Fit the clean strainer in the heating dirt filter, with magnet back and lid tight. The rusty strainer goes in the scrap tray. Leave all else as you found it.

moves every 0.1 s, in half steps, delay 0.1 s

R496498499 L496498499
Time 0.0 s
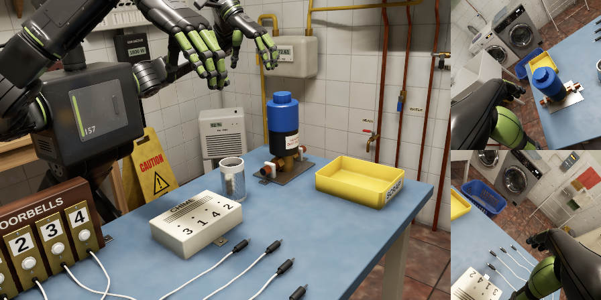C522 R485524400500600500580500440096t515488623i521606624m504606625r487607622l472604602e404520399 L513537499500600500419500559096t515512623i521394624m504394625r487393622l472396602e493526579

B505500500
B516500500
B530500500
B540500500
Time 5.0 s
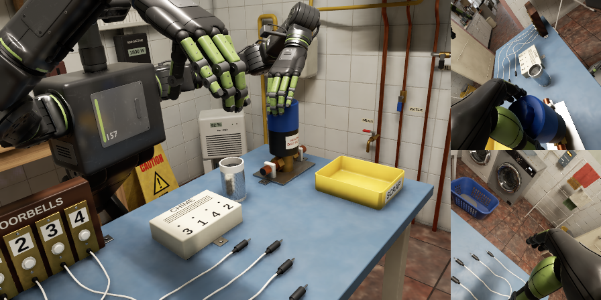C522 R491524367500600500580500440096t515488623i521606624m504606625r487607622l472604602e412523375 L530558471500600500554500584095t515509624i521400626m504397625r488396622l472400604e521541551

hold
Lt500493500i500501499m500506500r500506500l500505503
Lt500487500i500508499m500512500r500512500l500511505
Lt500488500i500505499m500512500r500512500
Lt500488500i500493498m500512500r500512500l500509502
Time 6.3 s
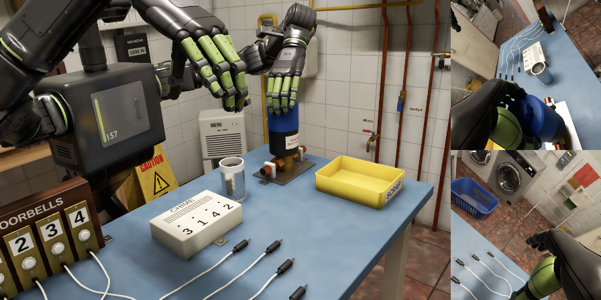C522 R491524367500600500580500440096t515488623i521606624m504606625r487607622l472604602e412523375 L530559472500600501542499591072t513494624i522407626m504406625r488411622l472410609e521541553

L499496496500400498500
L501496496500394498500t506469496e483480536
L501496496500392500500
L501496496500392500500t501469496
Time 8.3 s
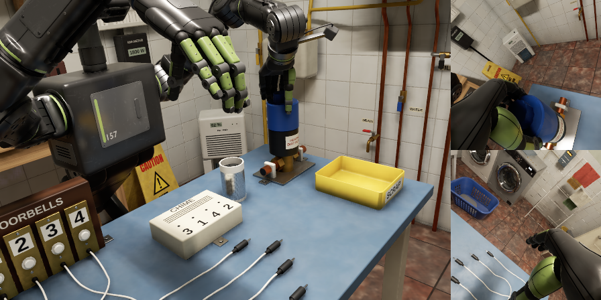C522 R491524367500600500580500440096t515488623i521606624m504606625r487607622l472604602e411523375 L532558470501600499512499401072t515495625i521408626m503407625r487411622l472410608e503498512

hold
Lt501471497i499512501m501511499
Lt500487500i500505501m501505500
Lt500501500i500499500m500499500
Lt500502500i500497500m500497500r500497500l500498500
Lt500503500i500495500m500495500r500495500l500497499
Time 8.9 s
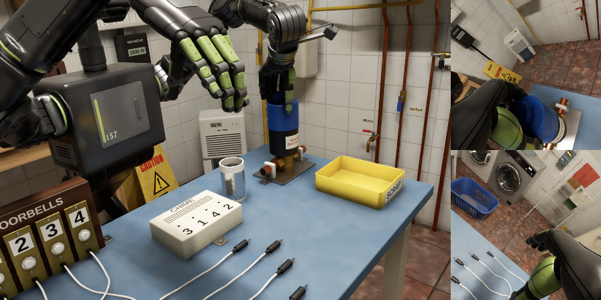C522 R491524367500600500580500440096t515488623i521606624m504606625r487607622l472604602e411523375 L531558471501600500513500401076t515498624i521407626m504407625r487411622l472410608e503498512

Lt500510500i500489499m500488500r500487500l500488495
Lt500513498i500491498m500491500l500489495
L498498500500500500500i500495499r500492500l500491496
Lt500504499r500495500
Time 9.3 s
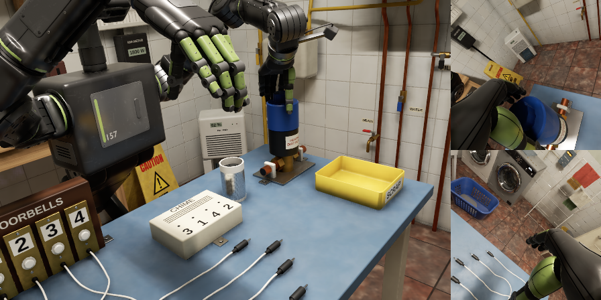C522 R491524367500600500580500440096t515488623i521606624m504606625r487607622l472604602e411523375 L531558471500600500513500401096t515510624i521396625m504396625r487399622l472398604e503498512

Ll500499499
Lt500499501
hold
hold
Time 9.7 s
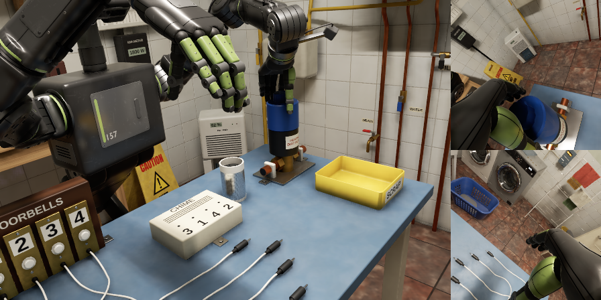C522 R491524367500600500580500440096t515488623i521606624m504606625r487607622l472604602e412523375 L531558471500600500513500401096t515512623i521396625m504396625r487395622l473400604e502499511

L498498502500520500500
L496500498500550500500
L496498498500578500500
L496496499500598500500e492478545
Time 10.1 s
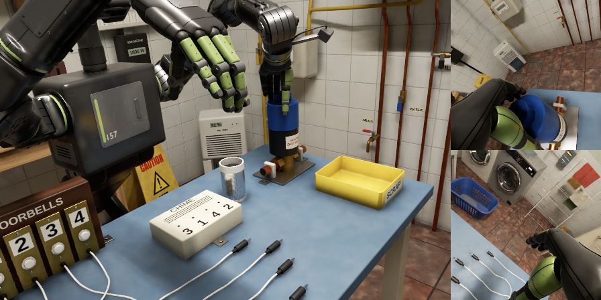C522 R491524367500600500580500440096t515488623i521606624m504606625r487607622l472604602e411523375 L531558470500600500487500401096t515511623i521396625m504396625r487395622l473400604e502498513

L496498501500608500500
L496498501500610500500e502488577
L498498502500608502500
L498498504500608502500e512514598
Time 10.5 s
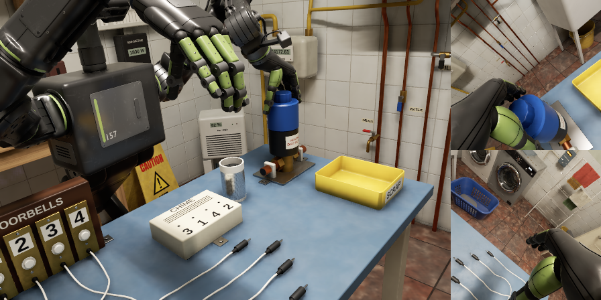C522 R491524367500600500580500440096t515488623i521606624m504606625r487607622l472604602e411523375 L530558470500600500419500441096t515511623i521396625m504396625r487395622l473400604e502494526

L497498506500608500500
L497498506500610500500
L497498506500610502500e517560605
L497498506500610502500
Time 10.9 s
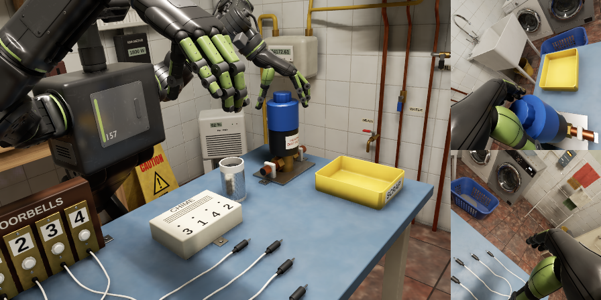C522 R491524367500600500580500440096t515488623i521606624m504606625r487607622l472604602e412523375 L530558470500600500402500520096t515511623i521396625m504396625r487395622l473400604e505500548

L498498504500606500500
L499500504500600500500
L499498504500596502500
L498498504500596502500e527572511
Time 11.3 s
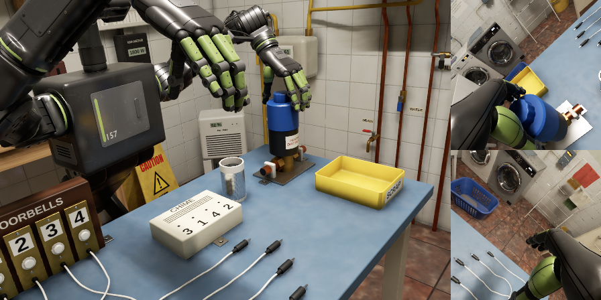C522 R491524367500600500580500440096t515488623i521606624m504606625r487607622l472604602e412523375 L530558471501600500444500583096t515511623i521396625m504396625r487395622l473400604e508515565

L498498502500598502500e536576488
L501500504500600502500e536566470
L500500502498602500500
L498498500498592500500
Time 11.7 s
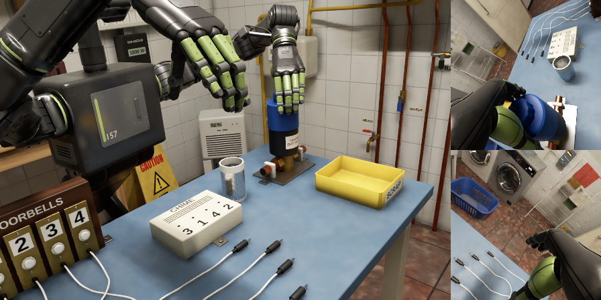C522 R491524367500600500580500440096t515488623i521606624m504606625r487607622l472604602e412523375 L530558472500600500514500599096t515511623i521396625m504396625r487395622l473400604e515530564

R496498499 L496498498500574500500
L496498498500544500500
L496498499
hold
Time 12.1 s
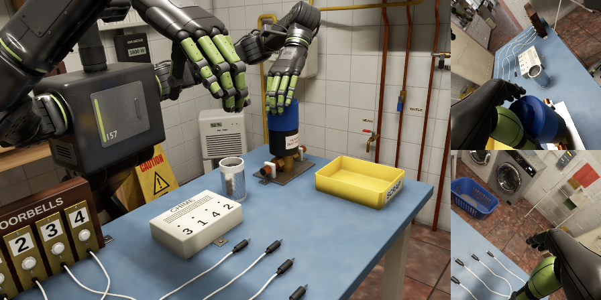C522 R491524367500600500580500440096t515488623i521606624m504606625r487607622l472604602e411523375 L530558471500600500556500583096t515511623i521396625m504396625r487395622l473400604e519533554

hold
Lt500492501i500505501m500506500r500505500l500506503
Lt500486501i500512501m500512500r500511500l500512505
Li500513500m500512500r500511500l500511504
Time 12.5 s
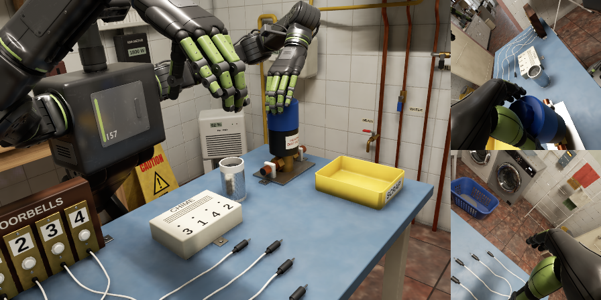C522 R491524367500600500580500440096t515488623i521606624m504606625r487607622l472604602e411523375 L530558471500600500556500583093t515507624i521400626m504399625r487398622l473404606e519533554

Li500510499m500512500r500511500l500511502
Lt500507499i500498500m501500500r500506500l500502500
Lt500499501i500504501m500502500l500495499
Lt500483502i500509501m500505499
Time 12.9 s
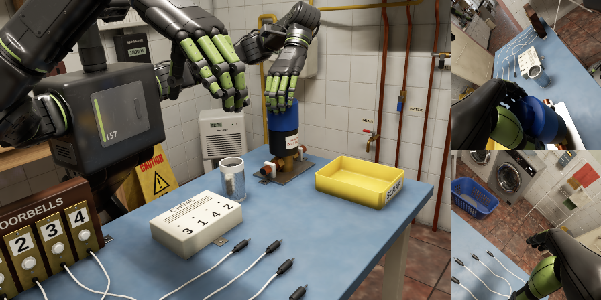C522 R491524367500600500580500440096t515488623i521606624m504606625r487607622l472604602e411523375 L530558471500600500556500583081t515503625i521407626m504407625r487410622l473414609e519533554

Lt501470502i499515501m500508500
hold
Lt501477500i499516500m500510500r500502500l500501500
L498498500500496500500
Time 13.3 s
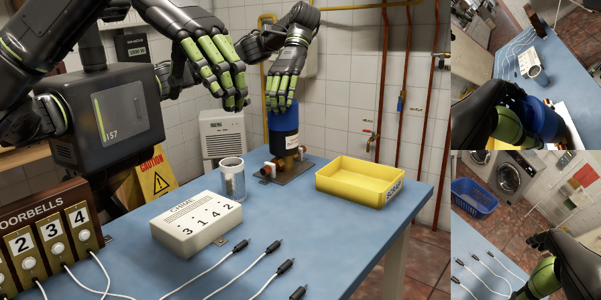C522 R491524367500600500580500440096t515488623i521606624m504606625r487607622l472604602e411523375 L530558472500600500556500583073t515495627i521408626m504407626r488411622l473409609e519533554

L498498500500472498500m501511499r500501500
L498498500502442498500t500478500
L498498500502418498500
L498498498502406498500e476482547
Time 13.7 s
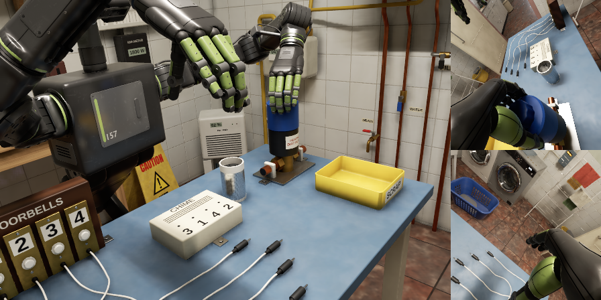C522 R491524367500600500580500440096t515488623i521606624m504606625r487607622l472604602e411523375 L530558471500600500529500596072t516496627i521409626m504408625r488412622l473410609e518533558

L500498498500402498500
L500498498500402500500
L502498498502402500500
L502498500502400500500
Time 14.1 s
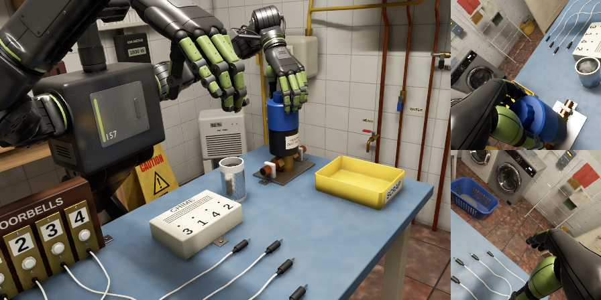C522 R491524367500600500580500440096t515488623i521606624m504606625r487607622l472604602e412523375 L529558471500600499459501591072t516496627i522409626m504408625r488412622l473410609e514529566

L502498500502396500500e502450456
L504498501502392500500t497478499
L504498501502390500500
L504498502502388500500e502444405
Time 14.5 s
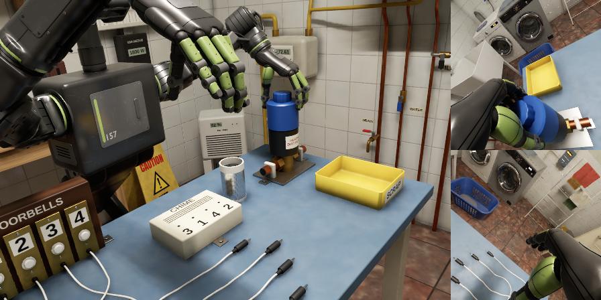C522 R491524367500600500580500440096t515488623i521606624m504606625r487607622l472604602e412523376 L530558470500600500407500536072t517496626i522409626m504409625r488412622l473410609e514519557

L502498502502388500500e490438400
L499498504502388500500t498475500i499514500m500507500e468422401
L499498504500388502500e456424404
L499496506500388502500e456442406
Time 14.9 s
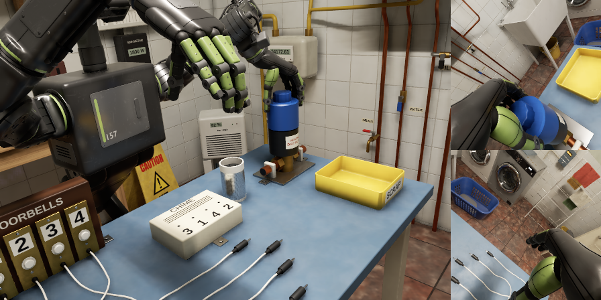C522 R491524367500600500580500440096t515488623i521606624m504606625r487607622l472604602e412523375 L531558470501600500406501465072t515497626i522410626m504409625r488412622l473410609e511505537

L499496506500390502500e471474414
L497498506500390502500e482492423
L497498506500396502500e488500436
L495496505500412500500
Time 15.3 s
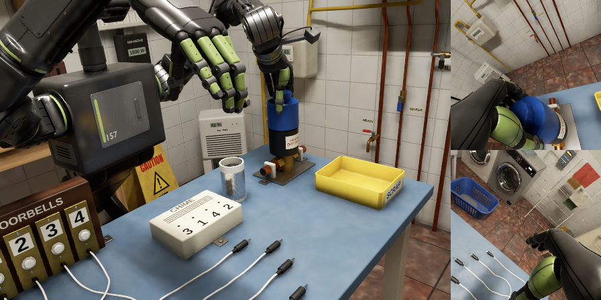C522 R491524367500600500580500440096t515488623i521606624m504606625r487607622l472604602e411523375 L531557470501600500473501404072t515497626i522410626m504409625r488412622l473410609e504497518

L496496503498438500500e496508471
L496498503498470502500
hold
hold
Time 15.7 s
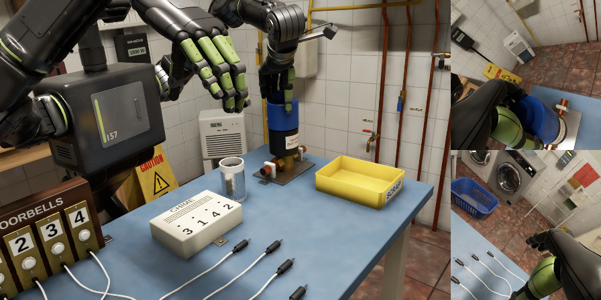C522 R491524367500600500580500440096t515488623i521606624m504606625r487607622l472604602e411523375 L531557471501600501511501401072t515497626i522410626m504409626r488412622l473410609e502498511

L496496501498500502500
hold
Lt501476500m500508499
Lt500485501i499508501m500505500
Lt500498500i500501500m500501500
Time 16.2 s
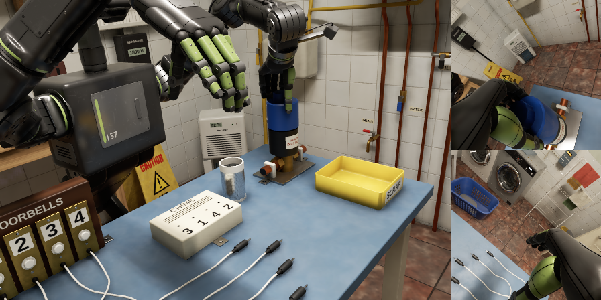C522 R491524367500600500580500440096t515488623i521606624m504606625r487607622l472604602e411523375 L531557471501600501512501401072t515497626i522410626m504409626r488412622l473410609e502498511

Lt499502500i500498500m500498500r500498500l500499500
L496498501t499503500i500496500m500496500r500496500l500496499
Lt499506499i500491500m500489500r500488500l500491496
Lt500509498i499489499m500488500r500485500l500490495
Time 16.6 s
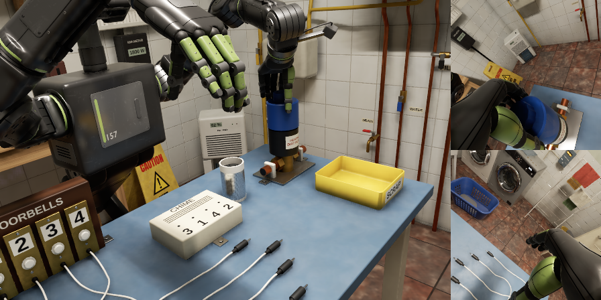C522 R491524367500600500580500440096t515488623i521606624m504606625r487607622l472604602e411523375 L531557471501600500512500401081t515502626i522406626m504406626r487409622l473407608e502498512

Lt500510497
Lt500506498i499496499l499494497
Lt500502500l499494497
hold
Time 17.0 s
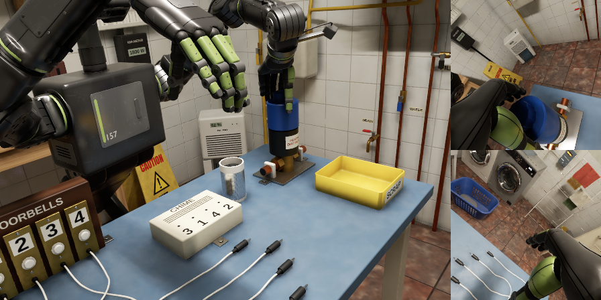C522 R491524367500600500580500440096t515488623i521606624m504606625r487607622l472604602e412523375 L531557471500600500511500401096t515511623i521396625m504395626r487395622l473401605e502498512

L498498502500510500500
L498498500500534500500
L498498498500560500500e492484515
L498498498500586500500
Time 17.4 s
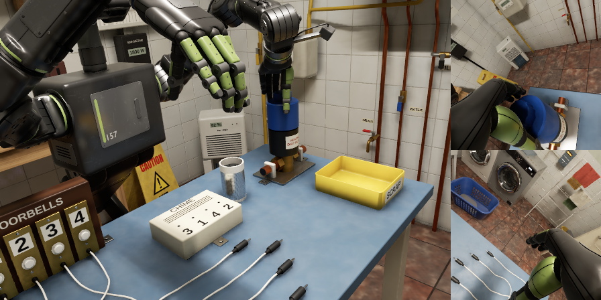C522 R491524367500600500580500440096t515488623i521606624m504606625r487607622l472604602e412523375 L531557470500600500494500400096t515511623i521396625m504395626r487395622l472396603e502498513

L496498499500602500500
L496498503500608500500e499486570
L498498504500610500500
L498498504500610500500e510506594
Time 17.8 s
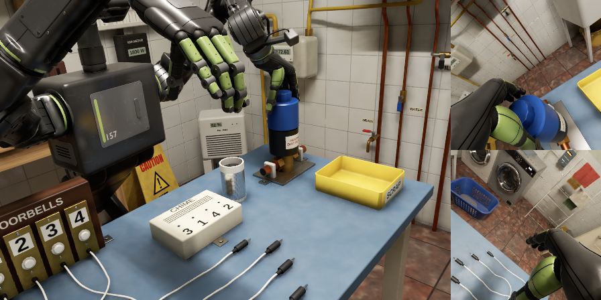C522 R491524367500600500580500440096t515488623i521606624m504606625r487607622l472604602e411523375 L530557470500600500426500433096t515510623i521396625m504395626r487395622l472396603e501494524

L498498504500610502500
L496498503500610502500e531556607
L497498506500608500500
L499500506500608500500
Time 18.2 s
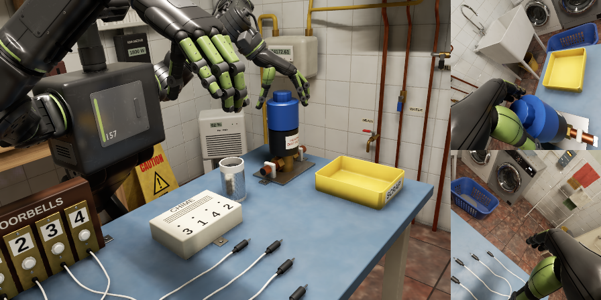C522 R491524367500600500580500440096t515488623i521606624m504606625r487607622l472604602e411523375 L530557470500600500400500510096t515510623i521396625m504395626r487395622l472396603e506500546

L497500506500608500500
L497498506500602500500e508566566
L498498504500598502500
L498498502500594502500
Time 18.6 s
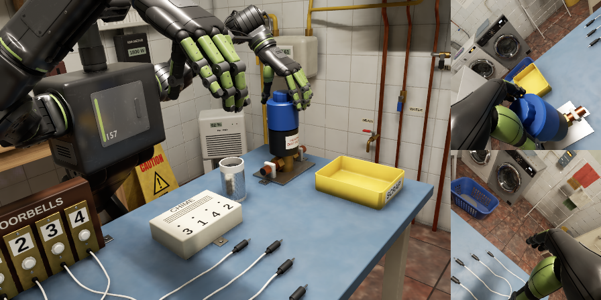C522 R491524367500600500580500440096t515488623i521606624m504606625r487607622l472604602e412523375 L530557471501600500437500577096t515510623i521396625m504395626r487395622l472396603e509515564

L500498502500592502500e522556503
L500498502500596502500e533562480
L499500504500602500500e537558460
L498500502498596500500
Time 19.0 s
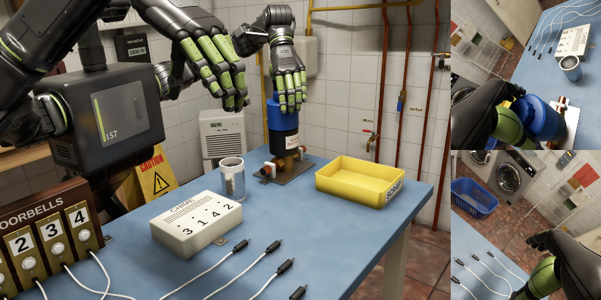C522 R491524367500600500580500440096t515488623i521606624m504606625r487607622l472604602e412523375 L530557472500600500502500600096t515510623i521396625m504395626r487395622l472396603e514528565

L496498498498578500500
L496496498500552500500
L496496499500524500500
hold
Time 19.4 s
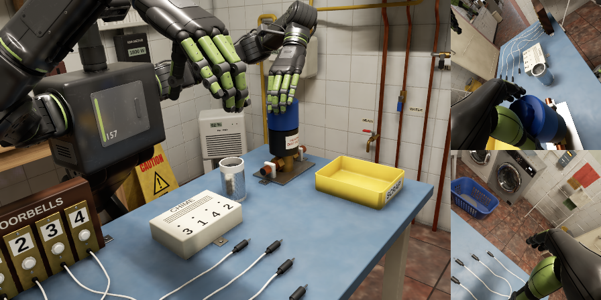C522 R491524367500600500580500440096t515488623i521606624m504606625r487607622l472604602e411523375 L530557471500600500550500586096t515510623i521396625m504395626r487395622l472396603e519532556

hold
hold
Lt500486501i500512501m500511500r500511500l500509505
hold
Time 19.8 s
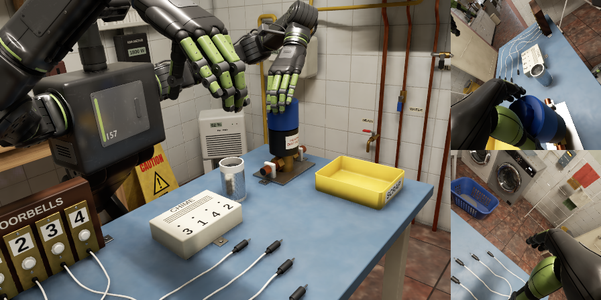C522 R491524367500600500580500440096t515488623i521606624m504606625r487607622l472604602e411523375 L530557472500600500551500586096t515510623i521396625m504395626r487395622l472396603e519533555

Li500511500m500511500r500511500l500509504
Lt500502501i500496499m500511499r500511500l500509503
Lt500475503i500502501m500501500r500503500l500502501
Lt502437492i500508501m500503500
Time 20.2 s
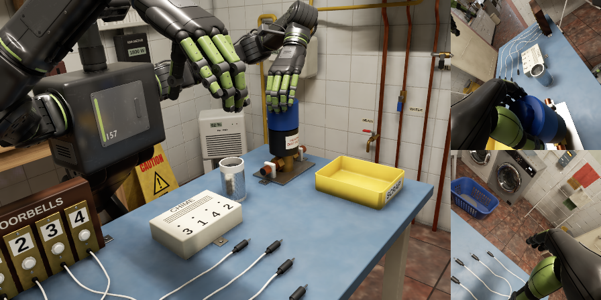C522 R491524367500600500580500440096t515488623i521606624m504606625r487607622l472604602e411523375 L530557471500600500551500586077t515499626i521406625m504407626r488410622l472408608e519533555

Lt504428485i500515501m500506500
Lt504430483i499519501m500513499r500505500
L491500489500486500500r501506500
L490500487500458500500
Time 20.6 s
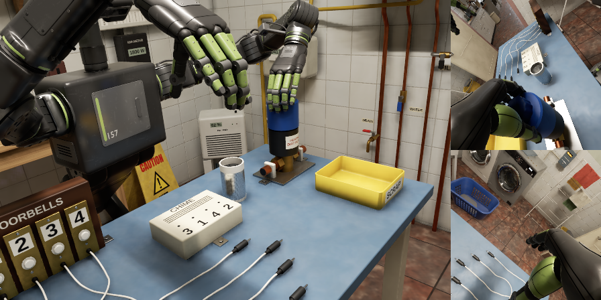C522 R492524368500600500580500441096t515488623i521606624m504606625r487607622l472604602e412523375 L531557473500600501549499587073t516487628i521400625m504399625r487405622l472407608e519532556

L492500487498430500500
L494500487498412500500e478488546
L496500485498402500500e477478537
L500500486498400500500
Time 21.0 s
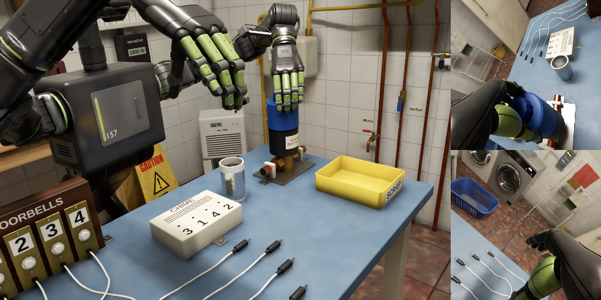C522 R491523368500600500580500440096t515488623i521606624m504606625r487607622l472604602e411523375 L530557473500600501497499600072t516488628i521400625m504400625r487406621l472407608e516531563

L504500486500402498500t501436483r501507501
L506500487500400498500
L510500487498398498500
L513500490498394498500e504446438
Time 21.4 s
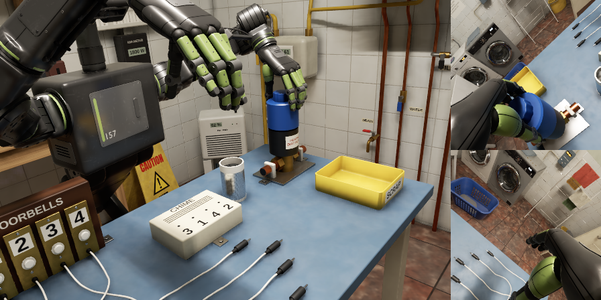C522 R490523367500600500580500440096t515488623i521606624m504606625r487607622l472604602e411523375 L528557471500600501431499572073t515489628i522401625m504400625r487406622l472407608e513525564

L515500492500390498500t504433481i499520501m500513500r500503500e502438420
L517500494500386498500e502444405
L517500496500386498500e494446401
L518500500500386498500e472428402
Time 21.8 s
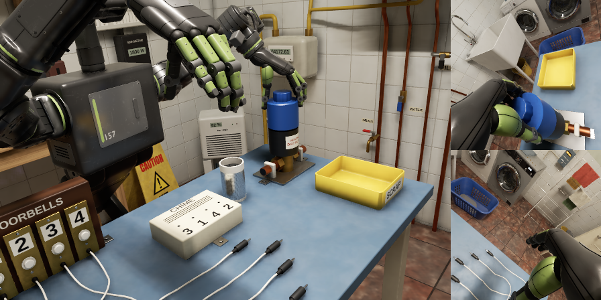C522 R490524367500600500580500440096t515488623i521606624m504606625r487607622l472604602e411523375 L528557470499600500400499500072t515488628i521401625m504400625r487406622l472407608e514514548

L517500506500386498500e456420404
L517500510502386498500e459442408
L515500512502386498500e469468413
L512500516502386498500e478486423
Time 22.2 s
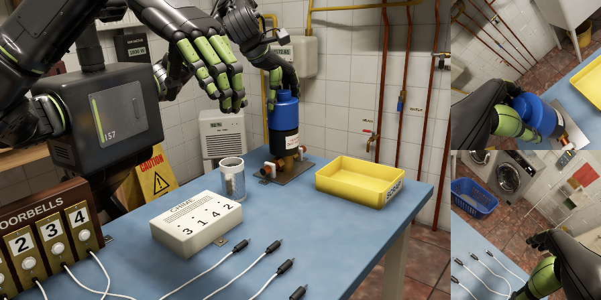C522 R490524366500600500580500440096t515488623i521606624m504606625r487607622l472604602e412523375 L529557468499600499425499434072t515488628i521401625m504399625r487405622l472407608e507499527

L508500519502388498500e482496433
L504500519502400498500e490506448
L499498520502420498500e491504463
L497498520502450500500e493502477
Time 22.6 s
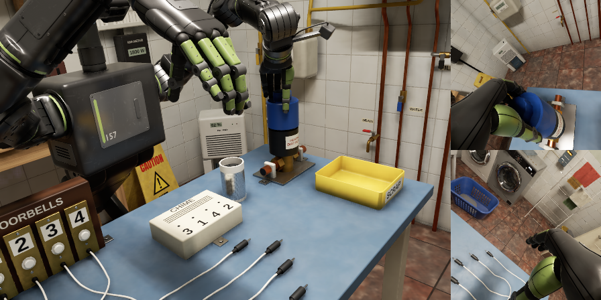C522 R491524366500600500580500440096t515488623i521606624m504606625r487607622l472604602e412523375 L531557468500600499502499400072t516487628i522400624m504399625r487405622l472407608e503498513

Le497502490
hold
hold
Lt500448489i499518502m500512500
Lt500475499i500507501m500505500r500501500
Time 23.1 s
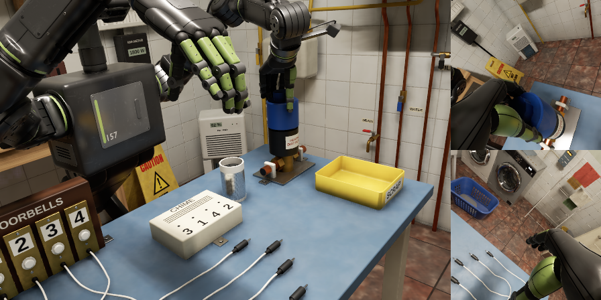C522 R491524366500600500580500440096t515488623i521606624m504606625r487607622l472604602e411523375 L532556469501600499517499401072t517488628i522401625m504400625r487406622l472407608e501497510

Lt500501500i500499500m500499500r500499500l500499500
Lt499501500i500497500m500496500r500496500l500497499
Lt499499500i500494500m500494500r500495500l500496498
hold
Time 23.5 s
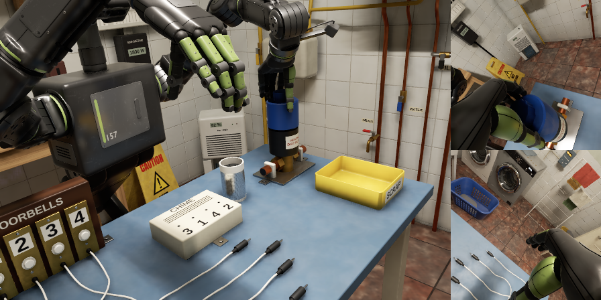C522 R491524367500600500580500440096t515488623i521606624m504606625r487607622l472604602e411523375 L531556470500600499517499401084t518498627i522398625m504398625r487403622l472406608e501497511

L499500504t498495500i500497499r500496500l500496498
Lt498494501
Lt497494501
Lt497493500
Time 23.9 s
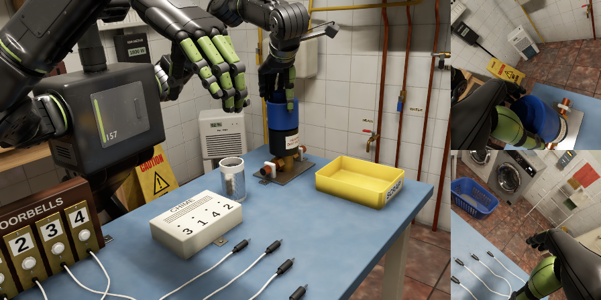C522 R491524367500600500580500440096t515488623i521606624m504606625r487607622l472604602e411523375 L531557470500600500517500401088t517498627i522395624m504395625r487399622l473405607e501498510

hold
Lt498492500l499497499
Lt498492500
Lt498490500
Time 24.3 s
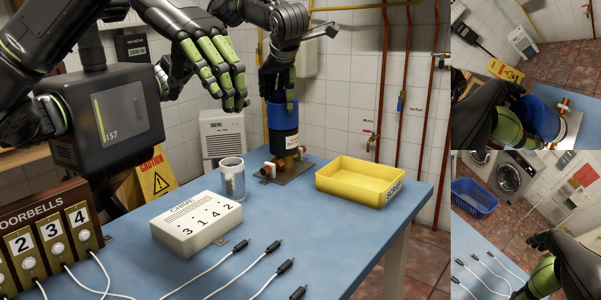C522 R491524367500600500580500440096t515488623i521606624m504606625r487607622l472604602e411523375 L531557470500600500517500401086t517496626i522394624m504395625r487399622l472403606e501498510

Lt498491500
hold
Lt498492500
Lt498493500
hold
Lt497494500
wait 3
